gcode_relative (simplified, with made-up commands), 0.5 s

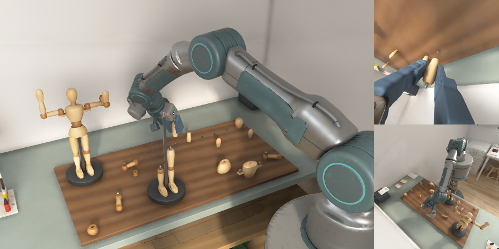R 741 224 83, 34 -43 -83, 69 72 -9, 23. Camera -488 466 844, 83 -20 -51, -23 -97 0

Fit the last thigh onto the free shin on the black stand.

G91 G1 X-19.0 Y27.9 Z54.4 A0.6 B0.2 C0.0 S16.7
